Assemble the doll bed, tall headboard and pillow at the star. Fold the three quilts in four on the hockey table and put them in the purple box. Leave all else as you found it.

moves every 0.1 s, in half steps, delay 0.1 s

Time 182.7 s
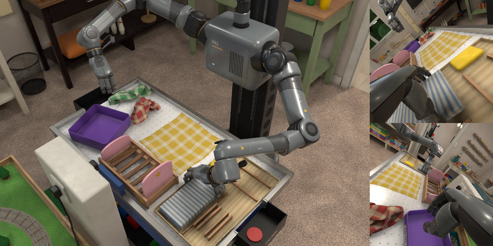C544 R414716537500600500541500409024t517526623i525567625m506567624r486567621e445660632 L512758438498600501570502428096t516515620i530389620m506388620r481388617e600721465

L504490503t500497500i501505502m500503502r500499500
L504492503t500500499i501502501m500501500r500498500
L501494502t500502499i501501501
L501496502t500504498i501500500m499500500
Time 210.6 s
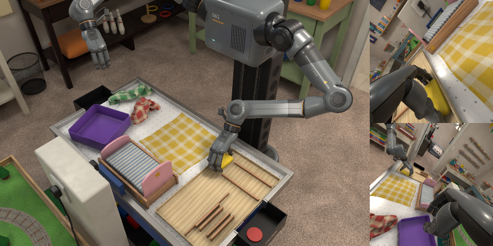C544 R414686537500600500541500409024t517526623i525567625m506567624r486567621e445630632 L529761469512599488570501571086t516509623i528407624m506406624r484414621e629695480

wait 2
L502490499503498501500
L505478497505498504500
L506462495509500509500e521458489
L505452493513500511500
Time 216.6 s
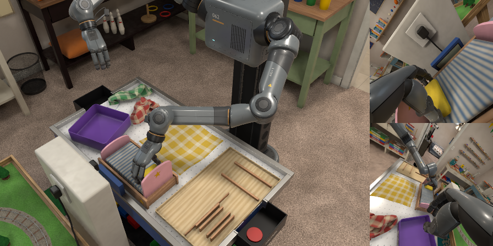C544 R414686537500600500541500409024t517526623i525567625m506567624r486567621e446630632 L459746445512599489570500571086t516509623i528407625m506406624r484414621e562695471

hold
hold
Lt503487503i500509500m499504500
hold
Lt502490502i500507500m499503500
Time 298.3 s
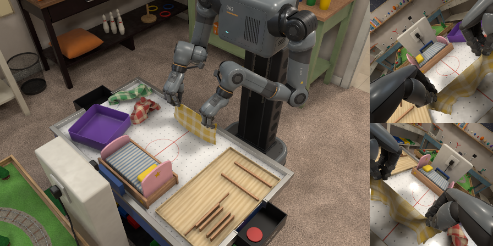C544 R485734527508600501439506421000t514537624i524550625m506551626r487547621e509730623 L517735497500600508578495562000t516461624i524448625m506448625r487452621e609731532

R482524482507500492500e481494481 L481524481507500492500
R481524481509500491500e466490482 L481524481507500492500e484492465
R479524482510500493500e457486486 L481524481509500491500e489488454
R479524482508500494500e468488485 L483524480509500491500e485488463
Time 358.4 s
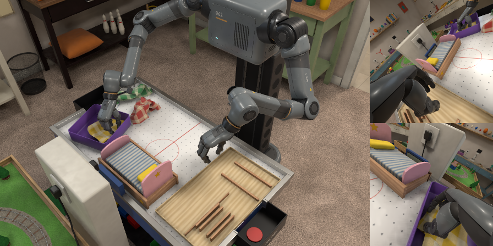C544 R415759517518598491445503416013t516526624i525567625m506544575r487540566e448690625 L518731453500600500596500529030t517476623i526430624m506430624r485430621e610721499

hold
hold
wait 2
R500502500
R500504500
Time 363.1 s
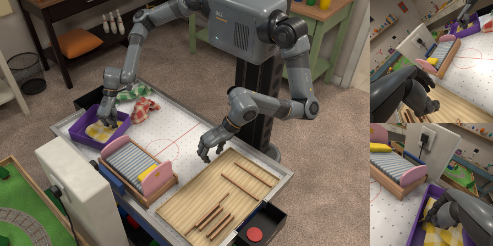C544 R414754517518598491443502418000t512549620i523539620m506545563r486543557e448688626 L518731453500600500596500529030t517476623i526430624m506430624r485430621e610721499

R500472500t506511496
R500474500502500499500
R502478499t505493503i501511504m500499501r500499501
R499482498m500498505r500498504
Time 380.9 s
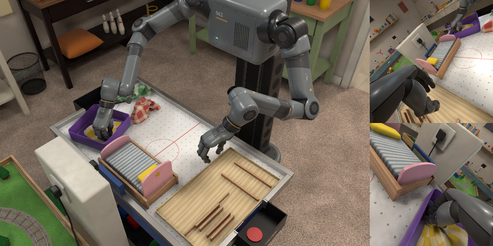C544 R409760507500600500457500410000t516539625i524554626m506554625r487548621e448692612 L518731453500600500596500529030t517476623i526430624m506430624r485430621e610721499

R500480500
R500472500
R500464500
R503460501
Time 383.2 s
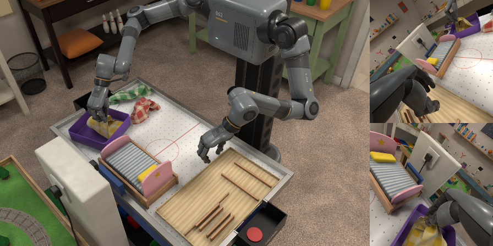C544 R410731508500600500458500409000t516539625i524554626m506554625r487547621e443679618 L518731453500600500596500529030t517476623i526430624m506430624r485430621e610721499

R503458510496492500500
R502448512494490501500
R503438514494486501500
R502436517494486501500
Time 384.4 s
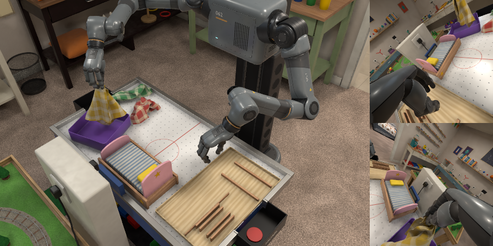C544 R413694516500599485484485402000t515540625i524554626m506554625r487547621e443663632 L518730453500600500596500529030t517476623i526430624m506430624r485430621e610721499

R519440515492480497500
R521438514492480497500
R524442517494480497500
R524440517494480497500
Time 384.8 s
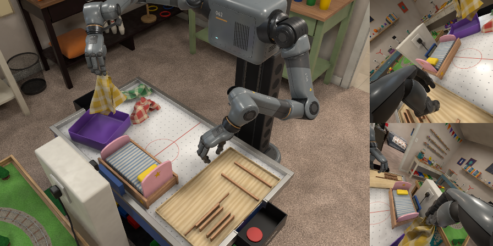C544 R418681520504598479498479402000t515540625i524554626m506554625r487547621e444657635 L518731453500600500596500529030t517476623i526430624m506430624r485430621e610721499

R525440514492480497500
R530442514491480496500
R535446511491480496500
R542454507494478497500
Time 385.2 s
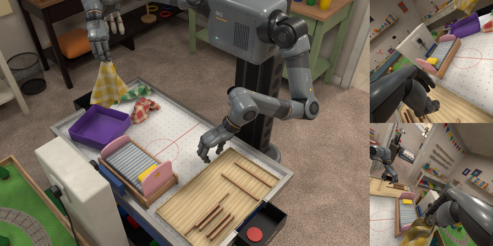C544 R424668523510596474512473404000t515540625i524554626m506554625r487547621e445654637 L518731453500600500596500529030t517476623i526430624m506430624r485430621e610721499

R551462503494478497500
R557474497495480498500
R563486494497480499500
R565496491499482498500
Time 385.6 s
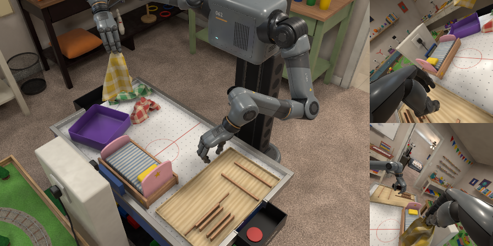C544 R436661523515595472527469409000t515540625i524554626m506554625r487547621e445654637 L518731453500600500596500529030t517476623i526430624m506430624r485430621e610721499

R565502486499484498500
R564506485497484499500
R564508485498484501500
R565508486498486501500
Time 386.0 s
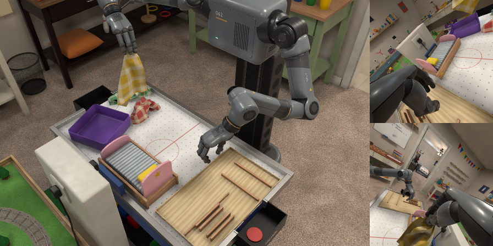C544 R450662520519595473538468413000t515540625i524554626m506554625r487547621e444656635 L518731453500600500596500529030t517476623i526430624m506430624r485430621e610721499

R565506486497486499500
R565506486497484499500
R562506486499484498500e492506477
R554506487499488498500
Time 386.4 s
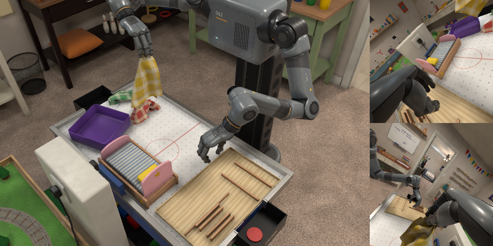C544 R464663518522594475547467418000t515540625i524554626m506554625r487547621e443659632 L518731453500600500596500529030t517476623i526430624m506430624r485430621e610721499

R546504489498490501500
R535502493498492501500
R522502495499494498500
R512502498
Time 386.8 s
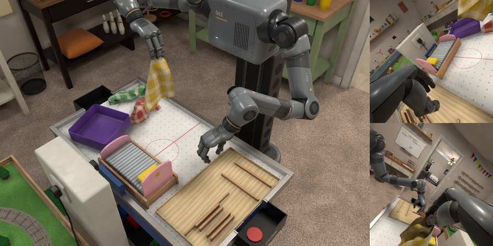C544 R473664515524594476553466422000t515540625i524554626m506554625r487547621e441660627 L518731453500600500596500529030t517476623i526430624m506430624r485430621e610721500

R504500500500498500500
hold
R500500500
hold
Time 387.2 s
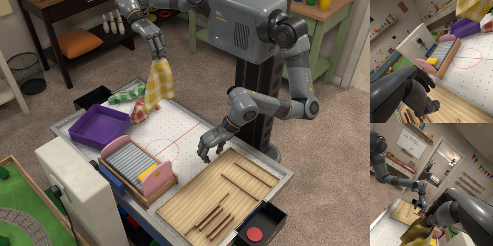C544 R474664515524594476554466423000t515540625i524554626m506554625r487547621e441660627 L518731453500600500596500529030t517476623i526430624m506430624r485430621e610721500

hold
hold
hold
hold
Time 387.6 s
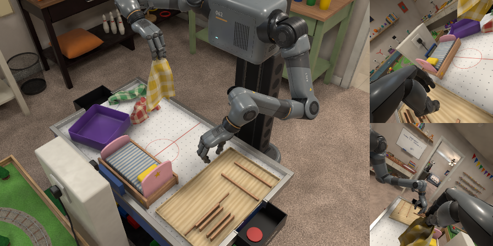C544 R474665515524594476554466423000t515540625i524554626m506554625r487547621e441660627 L518731453500600500596500529030t517476623i526430624m506430624r485430621e610721500

hold
hold
hold
hold
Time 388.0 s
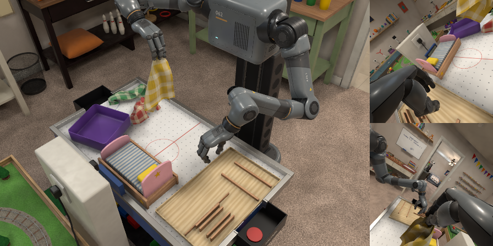C544 R474665515524594476554466423000t515540625i524554626m506554625r487547621e441660627 L518731453500600500596500529030t517476623i526430624m506430624r485430621e610721500

hold
hold
hold
hold
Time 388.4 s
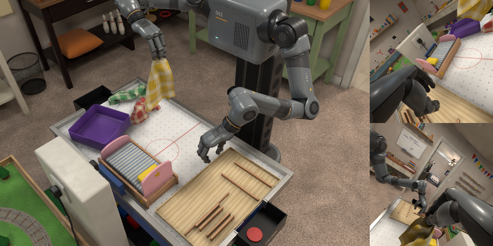C544 R474665515524594476554466423000t515540625i524554626m506554625r487547621e441660627 L518731453500600500596500529030t517476623i526430624m506430624r485430621e610721500

hold
hold
hold
hold
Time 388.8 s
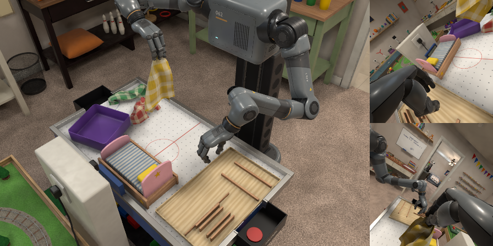C544 R474665515524594476554466423000t515540625i524554626m506554625r487547621e441660627 L518731453500600500596500529030t517476623i526430624m506430624r485430621e610721500

hold
hold
hold
hold
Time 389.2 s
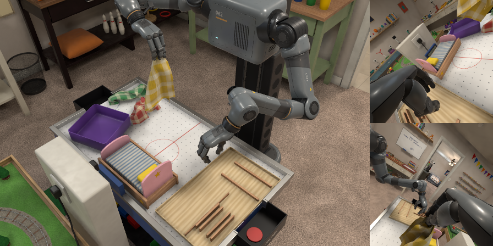C544 R474665515524594476554466423000t515540625i524554626m506554625r487547621e441660627 L518731453500600500596500529030t517476623i526430624m506430624r485430621e610721500

hold
Le521484480
Le544462459
Le552448448
Le550440449
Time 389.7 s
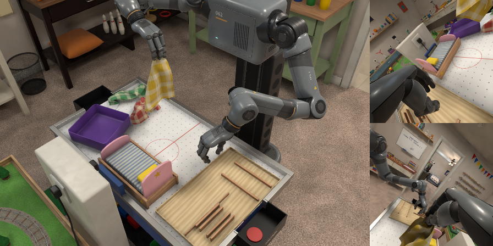C544 R474665515524594476554466423000t515540625i524554626m506554625r487547621e441660627 L518731453500600500596500529030t517476623i526430624m506430624r485430621e614717495

Le545436452
L499500503e540430455
Le534428457
Le529424460
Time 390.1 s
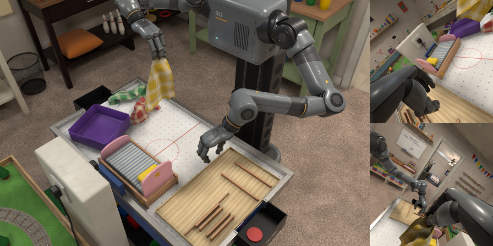C544 R474665515524594476554466423000t515540625i524554626m506554625r487547621e441660627 L518731453500600500596500529030t517476623i526430624m506430624r485430621e624703485

Le522424464
Le516424467
Le511424469
Le507424474
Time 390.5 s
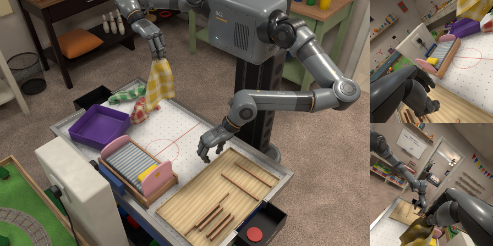C544 R474665515524594476554466423000t515540625i524554626m506554625r487547621e441660627 L518731453500600500596500529030t517476623i526430624m506430624r485430621e629687477

Le502430478
L501500502503500501500t500504500i500496500m500496500r500496500e500436482
L500498504506498503500t500505500i500495500m500495500r500495500e500462491
L497494508509496504500
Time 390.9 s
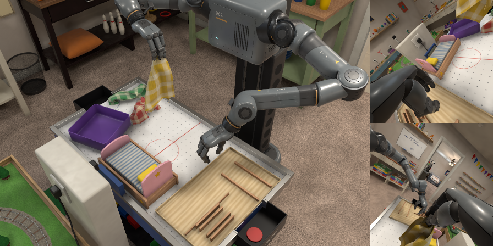C544 R474665515524594476554466423000t515540625i524554626m506554625r487547621e441661627 L518731453500600501596500529033t517478623i526428624m506428624r485428621e630672472

L497492515514496509500
L495488521519494510500
L493486526524490512500
L491484527528488515500
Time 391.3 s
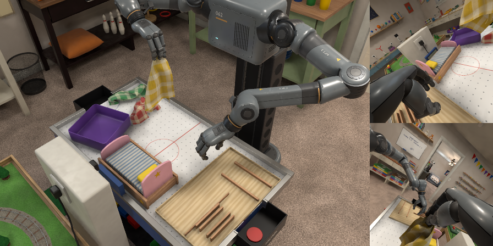C544 R474665515524594476554466423000t515540625i524554626m506554625r487547621e441661627 L516728458492599514594503535040t517481623i526425624m506425624r485425621e632669473

L491486530529488517500
L492486531529490517500
L492486531529490517500
L492486531529488517500
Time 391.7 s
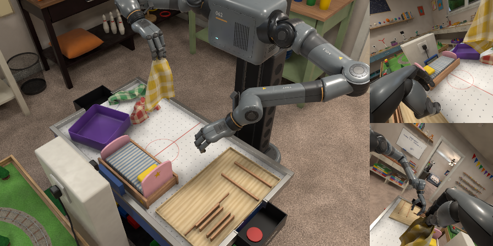C544 R474665515524594476554466423000t515540625i524554626m506554625r487547621e441661627 L514725464479593531590506542040t517481623i526425624m506425624r485425621e634669474

L492486531531488516500
L492486531531488516500
L492488531529488517500
L492488531529490517500
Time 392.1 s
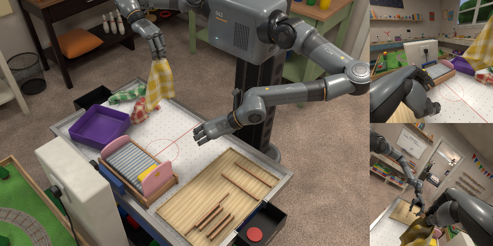C544 R474665515524594476554466423000t515540625i524554626m506554625r487547621e441661627 L511722471465580548585506552040t517481623i526425624m506425624r485425621e637670476

L492488533529490517500
L492486531529488517500
L492488533529488517500
L491488534529488517500
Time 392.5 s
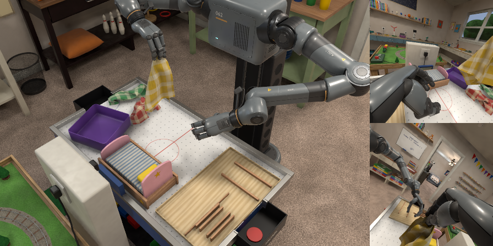C544 R474665515524594476554466423000t515540625i524554626m506554625r487547621e441661627 L509718479451563560580505560040t517481623i526425624m506425624r485425621e639673479

L491488534529490517500
L489488535529488517500
L485490537524484517500
L485488540521480518500e507612582
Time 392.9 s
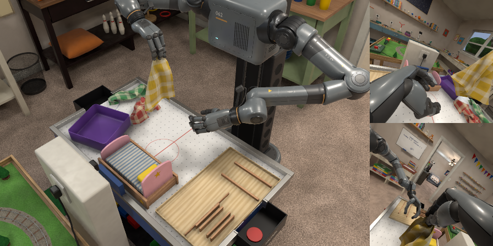C544 R474665515524594476554466423000t515540625i524554626m506554625r487547621e441661627 L506715486439543566574501568040t517481623i526425624m506425624r485425621e642682485

L484488542516478521500
L482488543513474520500
L481488541513472520500
L479488542513474520500
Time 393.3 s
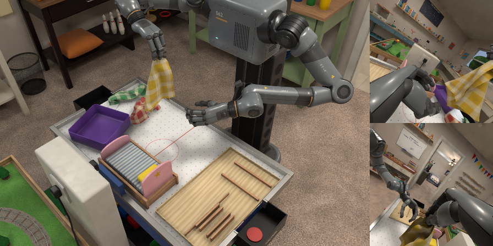C544 R474665515524594476554466423000t515540625i524554626m506554625r487547621e441660627 L501712496421523556558502581040t517481623i526425624m506425624r485425621e638714517

L478488541515474519500
L478488541515474519500
L483490536511478517500
L486492530510482515500e466500594
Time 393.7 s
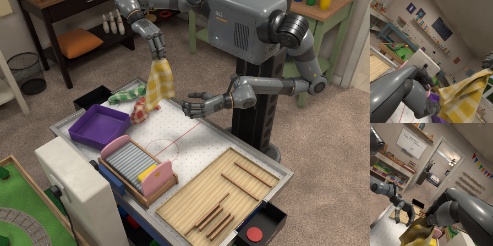C544 R474665515524594476554466423000t515540625i524554626m506554625r487547621e441660627 L497709503410509543544501590040t517481623i526425624m506425624r485425621e630722541

L489494522508486511500e478496561
L491496514505492509500e483496541
L497498506502496504500e492498520
Le498498505
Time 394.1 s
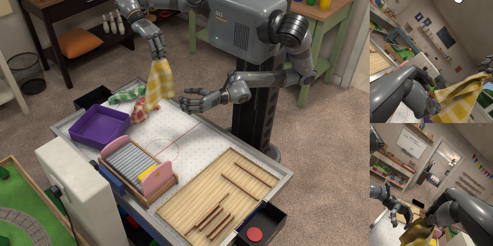C544 R474665515524594476554466423000t515540625i524554626m506554625r487547621e441660627 L494708507406500535535500594040t517481623i526425624m506425624r485425621e624722558

hold
L500500500
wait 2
L496500502
L493500504
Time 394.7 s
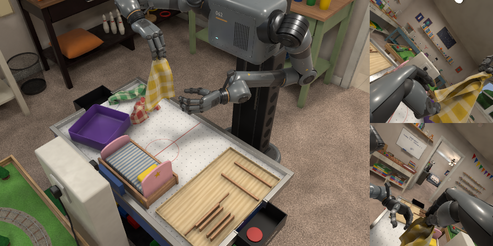C544 R474665515524594476554466423000t515540625i524554626m506554625r487547621e441660627 L494708507406500535535500594040t517481623i526425624m506425624r485425621e623722558

L488498504e491506496
L485498506
L481500507
L478500509
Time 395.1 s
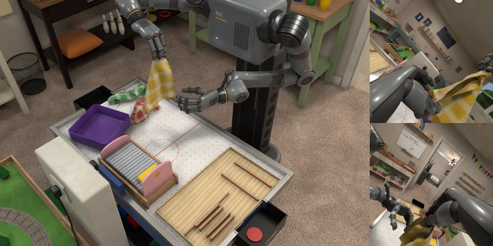C544 R474665515524594476554466423000t515540625i524554626m506554625r487547621e441660627 L492708508406500535535500594040t517481623i526425624m506425624r485425621e622723558

L476500510
L476500510
L479500507
L483500507
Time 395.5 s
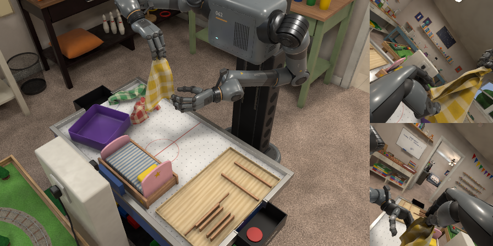C544 R474665515524594476554466423000t515540625i524554626m506554625r487547621e441660627 L486708510406500535535500594040t517481623i526425624m506425624r485425621e615724561

L487498505
L491500505
hold
hold
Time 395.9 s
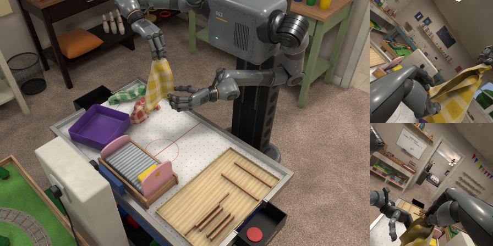C544 R474665515524594476554466423000t515540625i524554626m506554625r487547621e441660627 L484708511406500535535500594040t517481623i526425624m506425624r485425621e613724562

hold
Lt500495500i500504500m500505500r500505500
hold
Li500504500
Lt500497500i500504500m500505500r500504500
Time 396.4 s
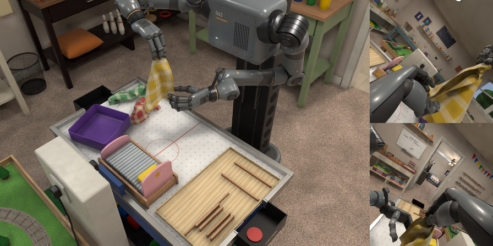C544 R474665515524594476554466423000t515540625i524554626m506554625r487547621e441660627 L484708511406500535535500594031t517477623i526429624m506430624r485429621e613724562

Lt500497500i500504500r500504500
Li500504500m500505500r500504500
Lt500497500i500504500m500505500r500504500
Lt500497500i500504500m500505500r500504500
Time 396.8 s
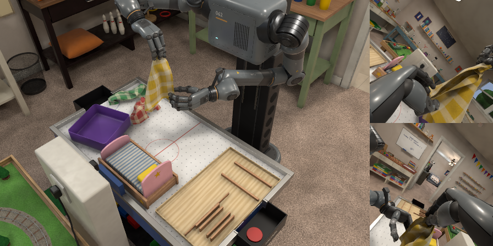C544 R474665515524594476554466423000t515540625i524554626m506554625r487547621e441660627 L484708511406500535535500594024t517474623i525433624m506434624r486433621e613724562

Lt500497500i500504500m500505500r500504500
Lt500497500i500504500m500505500r500504500
Lt500497500i500504500m500505500r500504500
Lt500497500i500504500m500505500r500504500
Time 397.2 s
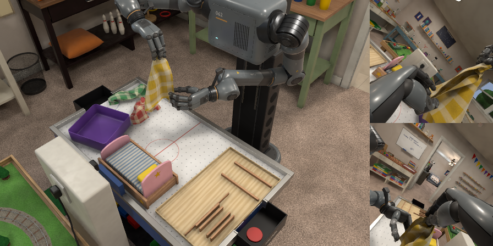C544 R474665515524594476554466423000t515540625i524554626m506554625r487547621e441660627 L484708511406500535535500594016t517471623i525437625m506440625r486438621e613724562

Lt500496500i500505500m500505500r500505500
Lt500496500i500505500m500505500r500505500
Lt500496500i500505500m500505500r500505500
Lt500496500i500505500r500505500
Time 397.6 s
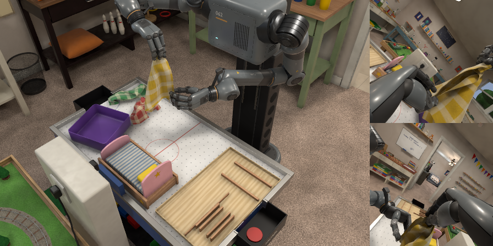C544 R474665515524594476554466423000t515540625i524554626m506554625r487547621e441660627 L484708511406500535535500594005t517467623i524443625m506447625r487444621e613724562

Lt500496500i500505500m500505500r500505500
Lt500496500i499505500m500504500r500505500
Lt500496500i499506499r500505500
Lt500495500
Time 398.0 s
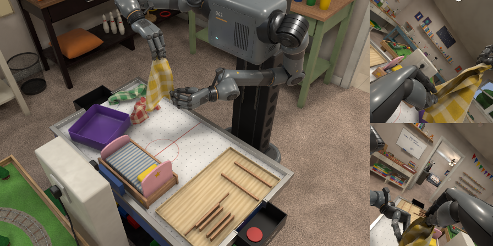C544 R474665515524594476554466423000t515540625i524554626m506554625r487547621e441660627 L484708511406500535535500594000t517464624i524448625m506451625r487451621e613724562

Lt500494500
Lt500493498i500505498m500503498
Lt502484494i499511496m500506497
Lt503476490i499516494m500508496
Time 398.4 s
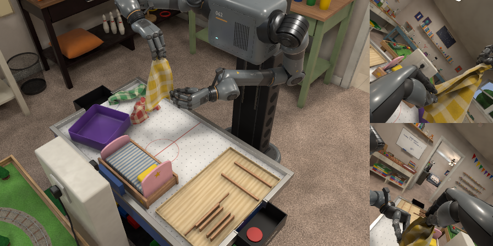C544 R474665515524594476554466423000t515540625i524554626m506554625r487547621e441660627 L484708511406500535535500594000t516463624i524449625m506451625r487452621e613724562

Lt503474489i499516493m500509496
Li499516493
hold
hold
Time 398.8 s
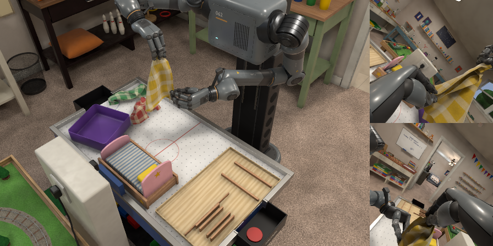C544 R474665515524594476554466423000t515540625i524554626m506554625r487547621e441660627 L484708511406500535535500594000t516462624i524450625m506452625r487452621e613724562

hold
hold
hold
hold
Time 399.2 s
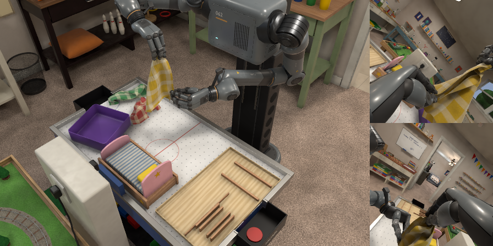C544 R474665515524594476554466423000t515540625i524554626m506554625r487547621e441660627 L484708511406500535535500594000t516463624i524450625m506452625r487452621e613724562

hold
hold
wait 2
L503496496499502498500
L504492491497506495500
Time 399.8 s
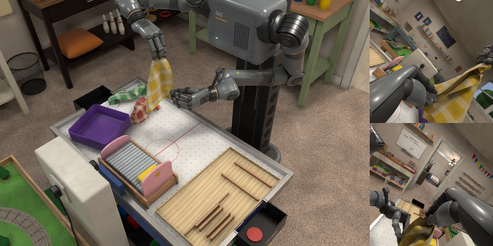C544 R474665515524594476554466423000t515540625i524554626m506554625r487547621e441660627 L484708511406500535535500594000t516463624i524450625m506452625r487452621e613724562

L509488486495508491500e514512450
L513484482494508488500e518512434
L515480476490512485500e522512412
L516476474488514481500e521508397
